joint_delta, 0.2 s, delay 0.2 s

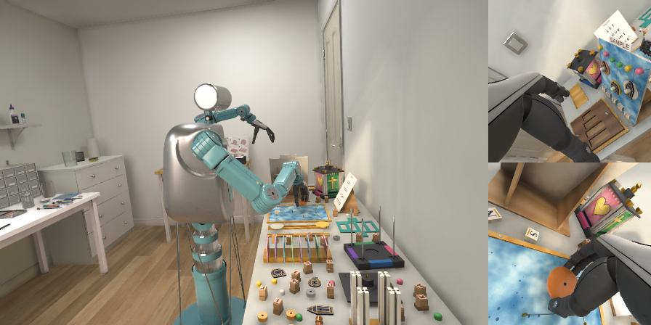R joints 48 11 -56 94 34 -72 11, 487 39 47, 0 0 -100, 66 75 -1, 50, tips 15 12 124, 21 76 125, 4 77 125. L joints 60 113 -32 129 105 -62 17, 360 400 334, 0 0 -100, -99 17 0, 96, tips 15 12 123, 21 -106 124, 4 -106 125. Torso joints 296. Base. Camera 157 -1327 507, 4 98 -17, 99 -6 -8

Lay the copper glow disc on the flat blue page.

R511447487421480534494485t500506500i500496500m500498500 L501500499500501500500500
